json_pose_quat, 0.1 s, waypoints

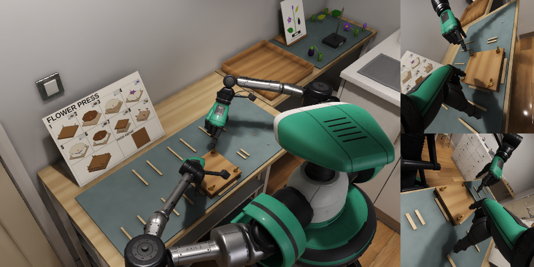R 511 -95 112, 8 8 -99, -45 89 4, 72, tips 15 -12 123, 15 105 124, 6 44 74, -10 40 66, -22 39 60. L 407 106 109, 8 -1 -100, -67 74 -6, 70, tips 16 12 123, 15 -103 124, 6 -43 74, -10 -40 66, -22 -39 60. Base. Camera -199 653 1173, 51 -48 -71, -68 -73 0
{"right": {"position": [0.511, -0.095, 0.112], "rotation": [0.047, -0.233, 0.971, 0.032], "gripper": 0.072, "thumb": [0.015, -0.012, 0.123], "index": [0.015, 0.105, 0.124], "middle": [0.006, 0.044, 0.074], "ring": [-0.010, 0.040, 0.066], "little": [-0.022, 0.039, 0.060]}, "left": {"position": [0.407, 0.106, 0.109], "rotation": [0.035, -0.361, 0.932, -0.021], "gripper": 0.070, "thumb": [0.016, 0.012, 0.123], "index": [0.015, -0.103, 0.124], "middle": [0.006, -0.043, 0.074], "ring": [-0.010, -0.040, 0.066], "little": [-0.022, -0.039, 0.060]}, "base": [0.000, 0.000, 0.000]}

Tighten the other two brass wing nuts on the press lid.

{"right": {"position": [0.514, -0.117, 0.121], "rotation": [0.069, -0.118, 0.989, 0.050], "thumb": [0.016, -0.012, 0.123], "little": [-0.021, 0.039, 0.060]}, "left": {"position": [0.424, 0.127, 0.117], "rotation": [0.055, -0.396, 0.916, -0.035], "gripper": 0.071, "thumb": [0.015, 0.012, 0.123], "index": [0.015, -0.105, 0.124], "middle": [0.007, -0.043, 0.073], "ring": [-0.010, -0.040, 0.065], "little": [-0.021, -0.039, 0.060]}}
